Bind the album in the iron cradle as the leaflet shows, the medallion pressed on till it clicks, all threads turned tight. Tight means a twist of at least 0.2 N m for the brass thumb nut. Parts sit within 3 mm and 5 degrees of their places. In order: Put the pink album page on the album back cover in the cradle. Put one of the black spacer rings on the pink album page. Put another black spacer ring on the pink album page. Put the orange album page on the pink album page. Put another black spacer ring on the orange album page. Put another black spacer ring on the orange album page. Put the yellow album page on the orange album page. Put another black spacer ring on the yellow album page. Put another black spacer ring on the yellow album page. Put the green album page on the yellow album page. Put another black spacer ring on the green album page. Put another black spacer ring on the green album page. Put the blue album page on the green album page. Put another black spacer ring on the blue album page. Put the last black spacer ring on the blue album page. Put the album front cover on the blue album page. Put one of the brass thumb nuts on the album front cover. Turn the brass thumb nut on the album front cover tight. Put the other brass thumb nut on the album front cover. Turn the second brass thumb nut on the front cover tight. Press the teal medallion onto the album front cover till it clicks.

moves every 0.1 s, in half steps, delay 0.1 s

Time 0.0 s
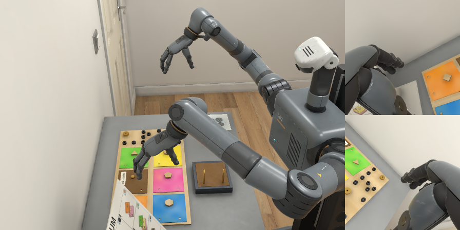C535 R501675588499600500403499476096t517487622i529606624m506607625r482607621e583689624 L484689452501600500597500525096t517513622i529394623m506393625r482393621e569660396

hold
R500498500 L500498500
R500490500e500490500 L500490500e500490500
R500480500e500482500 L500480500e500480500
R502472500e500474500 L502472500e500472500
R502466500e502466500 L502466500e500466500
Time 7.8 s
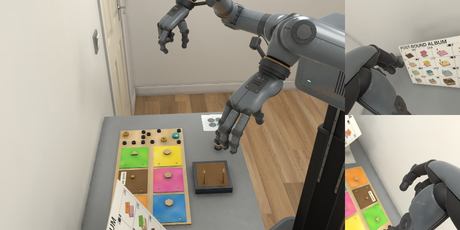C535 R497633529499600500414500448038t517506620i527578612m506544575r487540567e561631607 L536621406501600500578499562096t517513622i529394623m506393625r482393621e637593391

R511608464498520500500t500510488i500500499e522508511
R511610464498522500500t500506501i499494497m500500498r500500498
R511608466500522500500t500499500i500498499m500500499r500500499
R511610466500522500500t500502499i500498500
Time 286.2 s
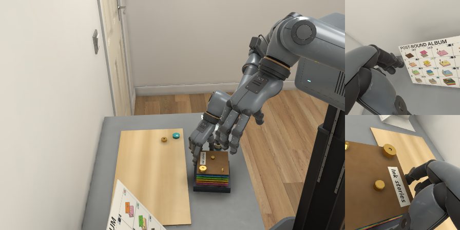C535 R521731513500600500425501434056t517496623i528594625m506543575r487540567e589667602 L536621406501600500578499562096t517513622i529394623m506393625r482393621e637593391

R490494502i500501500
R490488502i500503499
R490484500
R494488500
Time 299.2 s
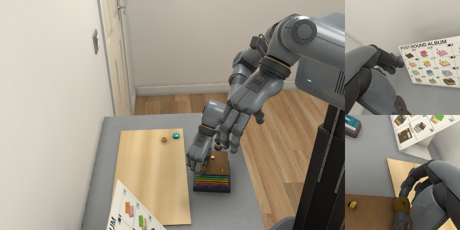C535 R519728488500600500441500420011t517525607i525562609m506544575r487540567e572673589 L536621406501600500578500562096t517513622i529394623m506393625r482393621e637593391

R500500500500520500500t503522491i499482488
R500498498500528500500m500500497r500500497
R498498498500530500500t504521491i498481489m500500497r500500497
R498498498500532500500m500500497
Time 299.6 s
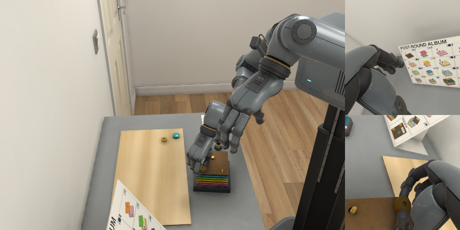C535 R519729488500600500429500429007t514528607i525560608m506544571r487541563e577678586 L536621406501600500578500562096t517513622i529394623m506393625r482393621e637593391

R498498498500534500500t507521491m500500497r500500497
R496498500500534500500t508521490m500500497
R496498500502534500500
R496500500502526502500t510521490m500500497r500501497
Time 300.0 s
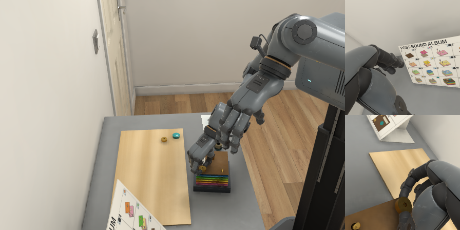C535 R520729488500600500414500448006t511529607i525560608m506544567r487541560e584684580 L536621406501600500578500562096t517513622i529394623m506393625r482393621e637593391

hold
R496498500500504500500
Rt512521490m500501498r500501499
R498502500500500500500
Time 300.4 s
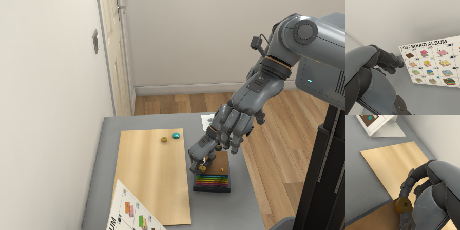C535 R520728488500600500411500455006t510530607i525560608m506544565r487542557e585685578 L536621406501600500578500562096t517513622i529394623m506393625r482393621e637593391

hold
hold
hold
hold
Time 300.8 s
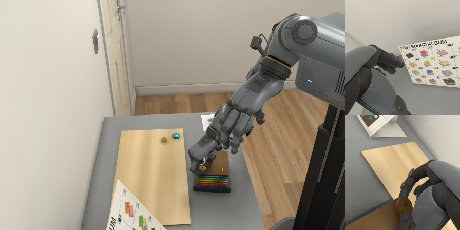C535 R520729488500600500411500455006t510530607i525560608m506545564r487542557e585685579 L536621406501600500578500562096t517513622i529394623m506393625r482393621e637593391

R494500500500510500500t513521489r500501499
R492500500500516500500
R492500500500520500500
R494500500500520500500
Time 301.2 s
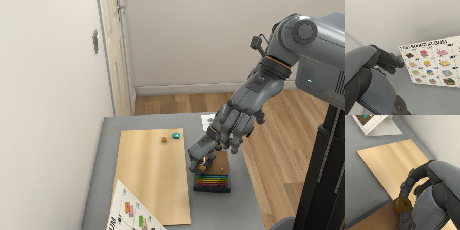C535 R519728488500600500407500462006t511530607i525560608m506545564r486543556e586686576 L536621406501600500578500562096t517513622i529394623m506393625r482393621e637593391

hold
R494500500500506500500
hold
Rt514521489i499482488
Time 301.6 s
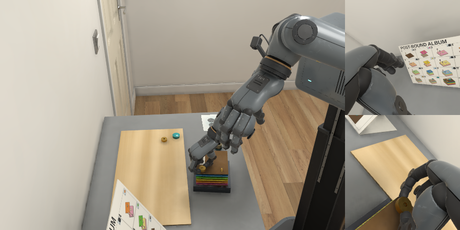C535 R519728488500600500406500467006t511530607i525560608m506545564r486543556e587687575 L536621406501600500578500562096t517513622i529394623m506393625r482393621e637593391

R498500500500500500500
hold
hold
hold
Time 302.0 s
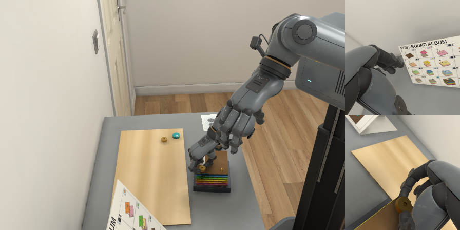C535 R519728488500600500406500466006t511530607i525560608m506545564r486543556e587687575 L536621406501600500578500562096t517513622i529394623m506393625r482393621e637593391

R496500498500498500500t512519491i499484490
R494500498500492500500t505508497i499492496
R494500498500488502500t500499500i500499500
R494498500500488502500i500501500
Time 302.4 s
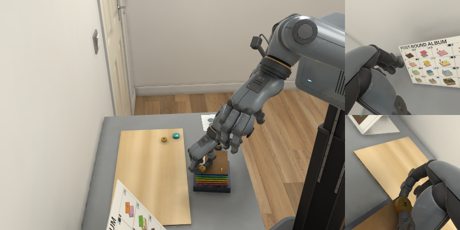C535 R519728488500600500408500460008t511529608i525561609m506545564r486543556e586686577 L536621406500600500578500562096t517513622i529394623m506393625r482393621e637593391

R494498500500490500500t500498500i500501500
R496498500500492500500t500498499i500502499
Rt500496500i500505499m500500501r500500501
R498500500500498500500t503496500i500506500m500499505r500499505
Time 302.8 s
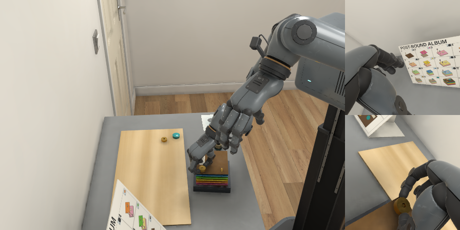C535 R519728488500600500411500455013t511525608i525563609m506545564r486543556e585685578 L536621406501600500578499562096t517513622i529394623m506393625r482393621e637593391

Rt506497499m500500506
Rt507498499m500500506r500499505
R500498500t506496499i500504500m500500506r500499505
Rt505492500i501507500m500500505r500499505
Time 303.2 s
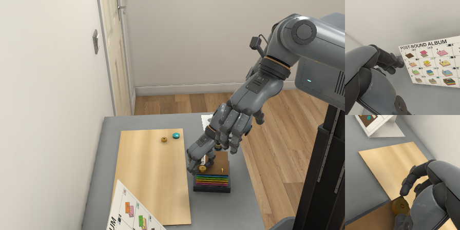C535 R518728489500600500411500455019t517521607i526568609m506544571r487542562e584685579 L536621406501600500578499562096t517513622i529394623m506393625r482393621e637593391

Rt504492500r500499504
Rt500496500m500500502r500499502
R500494500t497501500r500499501
R500474500
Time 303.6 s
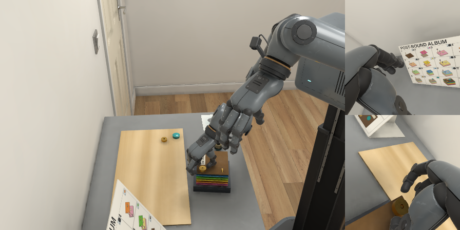C535 R519727488500600500411500455027t520516608i527575609m506544574r487540566e584685579 L536621406501600500578499562096t517513622i529394623m506393625r482393621e637593391

R496454508
R481448537500494500500
R464454569500486498500
R453472591500482500500
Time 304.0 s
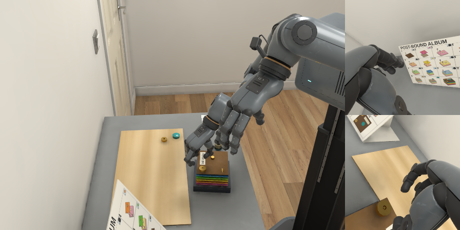C535 R514717496500600500413500450026t517517607i527575609m506544575r487540567e582680585 L536621406501600500578499562096t517513622i529394623m506393625r482393621e637593391

R447490600500478500500
R445500604500476500500
R445500604500474500500
R445502602500472500500
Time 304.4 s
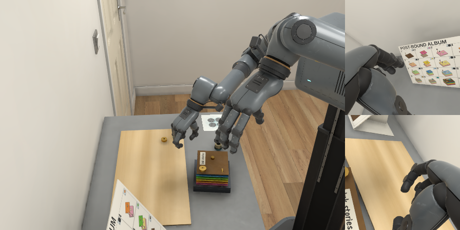C535 R504716516500600500422500438026t517517607i527575609m506544575r487540567e582670597 L536621406501600500578500562096t517513622i529394623m506393625r482393621e637593391

R445504602500470500500
R445510602500472500500
R447520600500474500500
R449536594500474500500
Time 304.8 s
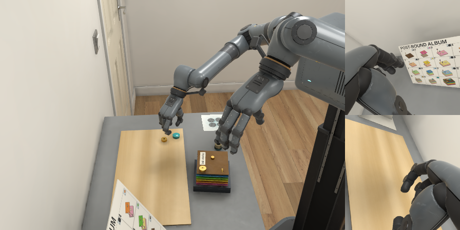C535 R490718541500600500439500421026t517517607i527575609m506544575r487540567e576650609 L536621406501600500578500562096t517513622i529394623m506393625r482393621e637593391

R454556585500476500500
R466576563500480500500
R477588541500484500500
R489576520500490500500
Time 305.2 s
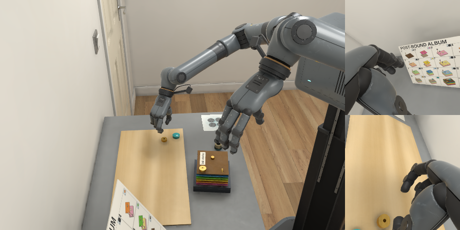C535 R482733555500600500452500412026t517517607i527575609m506544575r487540567e570654604 L536621406501600500578500562096t517513622i529394623m506393625r482393621e637593391

R498556506
R502528500
hold
hold
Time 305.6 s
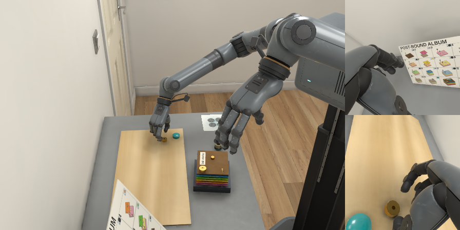C535 R482741556500600500453500411026t517517607i527575609m506544575r487540567e569658601 L536621406501600500578500562096t517513622i529394623m506393625r482393621e637593391

hold
hold
hold
R500520498t500505500i500495500
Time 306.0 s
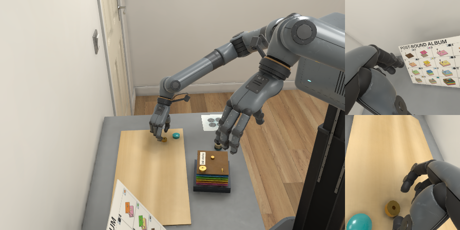C535 R482741556500600500453500412026t517517607i527575609m506544575r487540567e569658601 L536621406501600500578499562096t517513622i529394623m506393625r482393621e637593391

R500538496
R500534496i500495500
R500520498t500503500i500495500
R500510500i500495500
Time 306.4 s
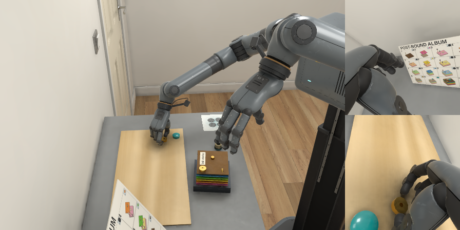C535 R482747556500600500453500412018t518522607i526569609m506544575r487540567e568661598 L536621406501600500578499562096t517513622i529394623m506393625r482393621e637593391

Rt500502500i500495500
Rt500503500i500495500
R500500500t500503500i500495500
Rt500504500i500495500
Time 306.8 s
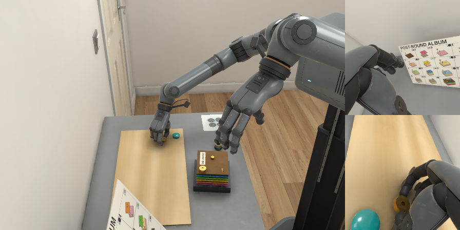C535 R482748556500600500453500412012t518525608i525563609m506544575r487540567e568662598 L536621406501600500578500562096t517513622i529394623m506393625r482393621e637593391

Rt500499500i500499500
Rt500502499i500498498m500500499r500500499
Rt501504498i500496497m500500497r500500497
Rt501506498i500495497
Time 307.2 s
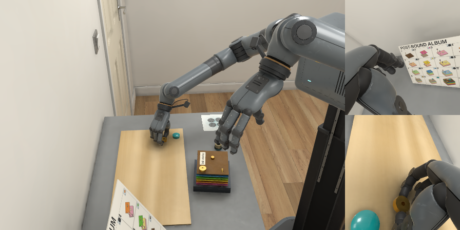C535 R482748556500600500453500412011t517525607i525562609m506544574r487540566e568662598 L536621406501600500578499562096t517513622i529394623m506393625r482393621e637593391

Rm500500497r500500497
R500494500t500505499i499493498m500500497r500500497
R500488500m500500497r500500497
R500480500m500500497r500500497
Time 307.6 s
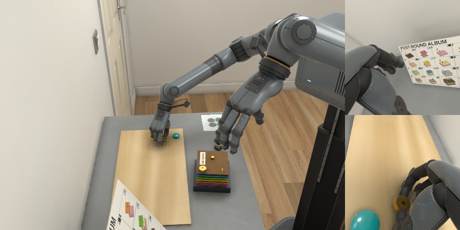C535 R482747556500600500453500412009t517527608i525562609m506544570r487540562e568661598 L536621406501600500578499562096t517513622i529394623m506393625r482393621e637593391

R500476500
R502484500m500500497r500501497
R502496500
hold
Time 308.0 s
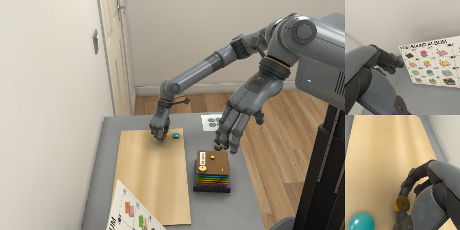C535 R482744556500600500453500412009t516527608i525562609m506544566r487541558e569660600 L536621406501600500578500562096t517513622i529394623m506393625r482393621e637593391

Rt502505498m500500497r500501498
R500496500500498500500
R502474498500492500500
R504448496500486500500
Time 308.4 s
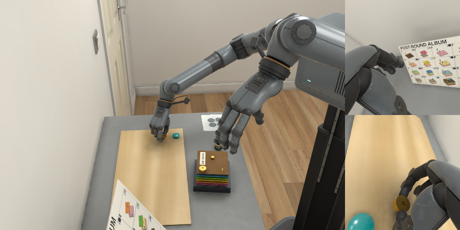C535 R482741555500600500456500410009t517527608i525562609m506544564r487542557e569659600 L536621406501600500578499562096t517513622i529394623m506393625r482393621e637593391

R512422488500472500500
R523408475500456500500
R533414459500448500500
R541430449500446500500
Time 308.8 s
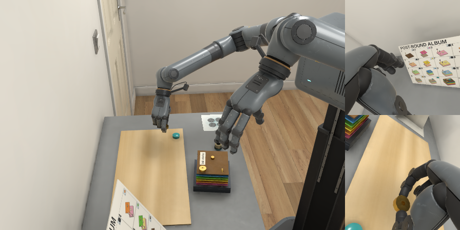C535 R486724550499600500483500401009t517527608i525562609m506544564r487542556e567651604 L536621406501600500578500562096t517513622i529394623m506393625r482393621e637593391

R546450443500446498500
R548466439500444498500e474486491
R548478439500444498500e472492487
R550486439498446498500e469500481
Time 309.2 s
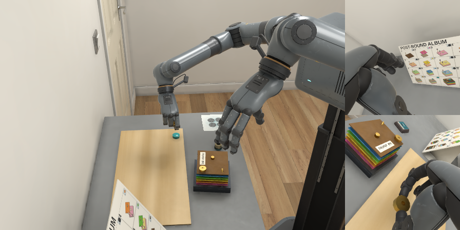C535 R495716539499600500519501402009t517527608i525562609m506544564r487542556e564648603 L536621406501600500578500562096t517513622i529394623m506393625r482393621e637593391

R550494439498446498500
R548496441500446500500
R548498441500446500500
R550500439500446500500
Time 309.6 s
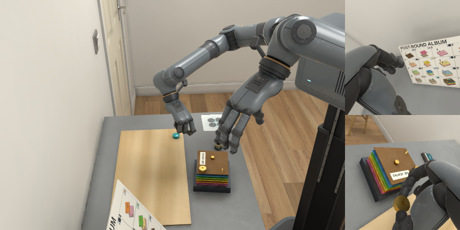C535 R507715524499600500561501421009t517527608i525562609m506544564r487542556e555650597 L536621406501600500578500562096t517513622i529394623m506393625r482393621e637593391

R550500439500446498500
R550498437500446498500
R554498432500446500500
R556500430500446500500
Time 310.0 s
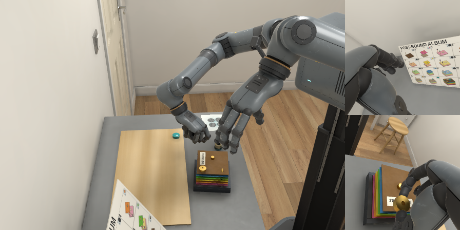C535 R518715510500600501588500453009t517527608i525562609m506544564r487542556e548655587 L536621406501600500578500562096t517513622i529394623m506393625r482393621e637593391

R562500424498446500500
R566498418498448500500
R564500420500456500500
R560506426500466500500
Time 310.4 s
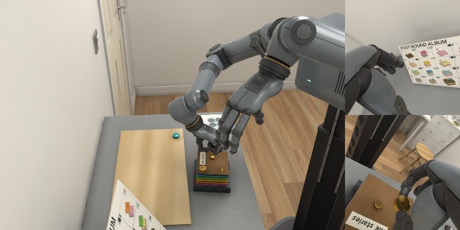C535 R532715492500600500599500489009t517527608i525562609m506544564r487542556e542661571 L536621406501600500578500562096t517513622i529394623m506393625r482393621e637593391

R541514451500482500500
R519520479
R506516496
hold
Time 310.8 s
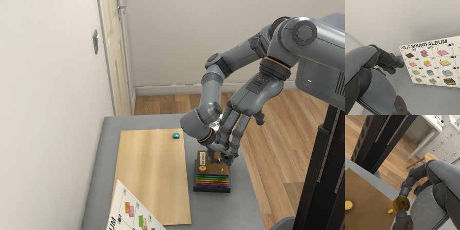C535 R538718485500600501600500497009t517527608i525562609m506544564r487542556e541664565 L536621406501600500578499562096t517513622i529394623m506393625r482393621e637593391

hold
hold
R502510496
R504520494
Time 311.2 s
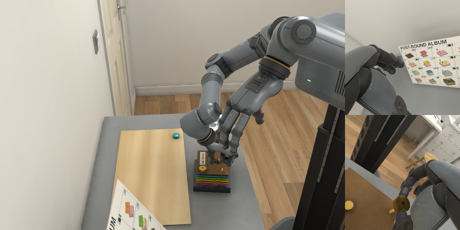C535 R538719485500600500600500497009t517527608i525562609m506544564r487542556e542665565 L536621406501600500578499562096t517513622i529394623m506393625r482393621e637593391

R502524496
R500522498
R502518500
R502512500
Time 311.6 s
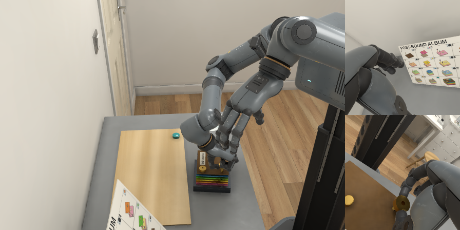C535 R538724485500600500600500497009t517527608i525562609m506544564r487542556e542666563 L536621406501600500578499562096t517513622i529394623m506393625r482393621e637593391

R500510500
R500510500
R500510500
R500508500
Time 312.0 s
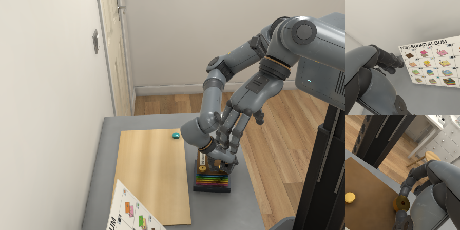C535 R538727485500600500600500497009t517527608i525562609m506544564r487542556e543667563 L536621406501600500578500562096t517513622i529394623m506393625r482393621e637593391

hold
R500502500
hold
hold
hold
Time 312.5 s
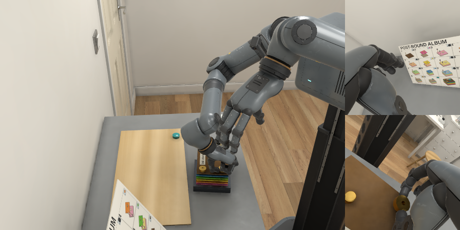C535 R538727485500600500600500497009t517528608i525562609m506544564r487542556e543667563 L536621406501600500578500562096t517513622i529394623m506393625r482393621e637593391

R498500500500540500500t502507497i499491496m500501500r500501500
R494500500500584500500t502508497i499490495
R492500502500606500500
R492500504500616500500
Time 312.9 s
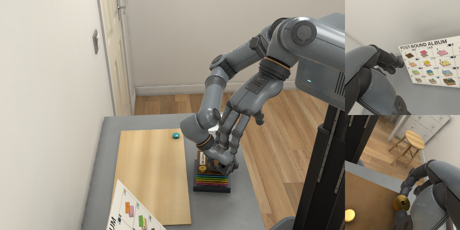C535 R537727485500600501585501448009t517528608i525562609m506545564r486543556e550668574 L536621406501600500578499562096t517513622i529394623m506393625r482393621e637593391

R492500504498618500500
R494500506498618500500e596518571
R494500506500618500500
R496498506500618500500e635552518
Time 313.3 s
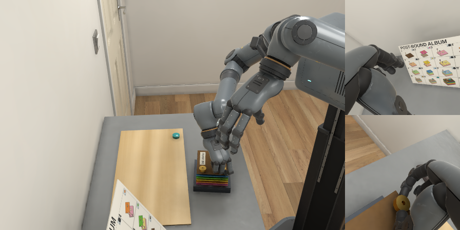C535 R536728486501600501513501401009t517528608i525562609m506545564r486543556e569672589 L536621406501600500578499562096t517513622i529394623m506393625r482393621e637593391

R496498508500616502500
R496498508500616502500
R498500508500616502500
R500500508502614502500e639544402
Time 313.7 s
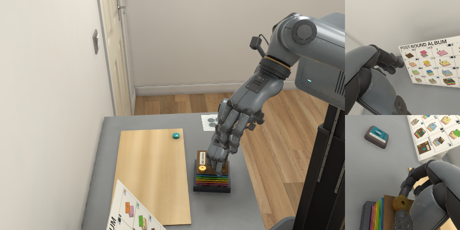C535 R536728487501600499433500426009t517528608i525562609m506545564r486543556e602685580 L536621406501600500578499562096t517513622i529394623m506393625r482393621e637593391

R504500506502616500500e572526422
R504500506502616500500e495518452
R502500504502610500500e451520457
R504500502502602500500e435522452
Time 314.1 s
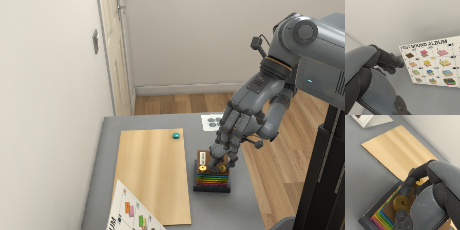C535 R538728488501600500400501502009t517528608i525562609m506545564r486543556e607691566 L536621406501600500578499562096t517513622i529394623m506393625r482393621e637593391

R502500502502568502500e451514463
hold
hold
R498500502500500498500
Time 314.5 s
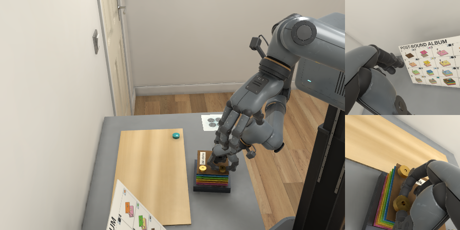C535 R538728488499600500405499532009t517528608i525561609m506545564r486543556e601692561 L536621406501600500578499562096t517513622i529394623m506393625r482393621e637593391

hold
Rt502507497i499492496
R500500500500498500500t501503499i500497499
R500500500500494500500t500499500i500501500
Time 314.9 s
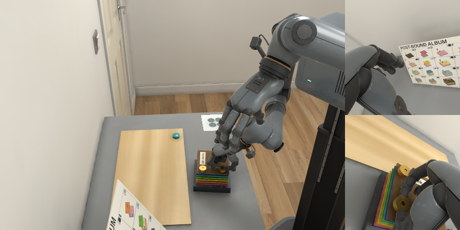C535 R538728488500600500405500532009t517528608i525562609m506545564r486543556e601692561 L536621406501600500578499562096t517513622i529394623m506393625r482393621e637593391

R498498500500468500500
R496494498500432500500t500498500i500501500
R494494498500408500500t500497500i500502500e447460602
R494494498498394500500t500495499i501505499m500500501
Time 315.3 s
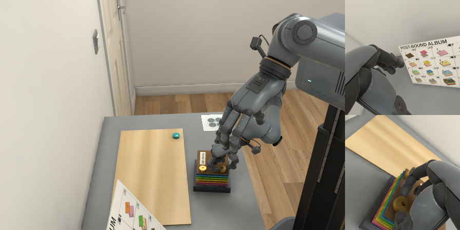C535 R537727488500600501401500488013t517525609i525564610m506545564r486543556e595688575 L536621406501600500578499562096t517513622i529394623m506393625r482393621e637593391

R496494498498388500500i501506499m500499505r500499505
R500496496498386500500m500498507r500497506e397412591
R500500494498388500500t500502500i500502500m500499508r500498507
R500500494498388498500m500500506r500499505
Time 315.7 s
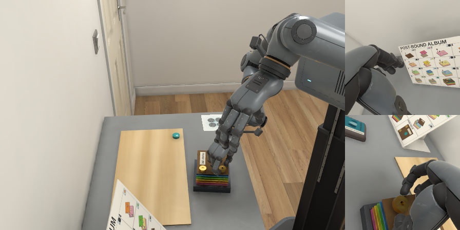C535 R537727487499600501435500424019t517521607i526570609m506543569r487541561e580675590 L536621406501600500578500562096t517513622i529394623m506393625r482393621e637593391

R500498494498398498500i500499500m500501504r500500504
R500498496498408498500r500500503
R498498498498414498500
R498498500498418498500m500500501
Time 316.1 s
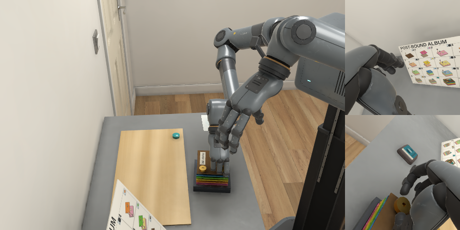C535 R537727486499600501511501401016t517524608i526569609m506544574r487540566e547646591 L536621406501600500578500562096t517513622i529394623m506393625r482393621e637593391

R500498498500418498500e445470450
R502498496500410498500
R506496496498398498500
R506496496498394498500
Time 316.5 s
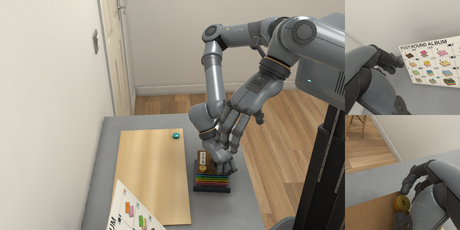C535 R537726486499600500571501430016t517524608i526569609m506544575r487540567e537644580 L536621406501600500578500562096t517513622i529394623m506393625r482393621e637593391

R506500496500404498500
R504500496500432498500
R502498498500466500500
hold
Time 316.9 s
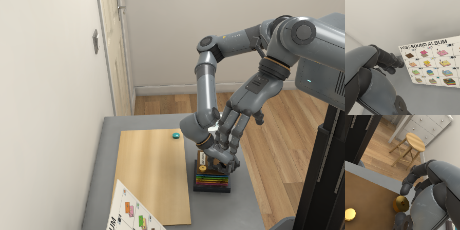C535 R537726485500600499596500473016t517524608i526569609m506544575r487540567e533648569 L536621406501600500578499562096t517513622i529394623m506393625r482393621e637593391

hold
hold
R500500498
R500500498500498500500t501503500i500498500
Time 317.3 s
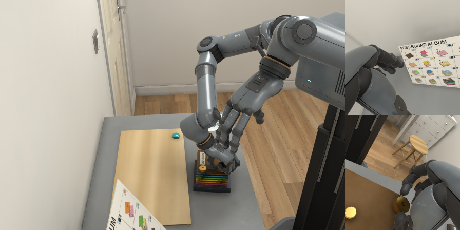C535 R538726485500600500596500473016t517524608i526569609m506544575r487540567e533649568 L536621406501600500578500562096t517513622i529394623m506393625r482393621e637593391

R502504498500482500500t500505500i499495500
R504506500500466500500
R502502500500466500500t500502500i500495500
Rt500497500i499495500
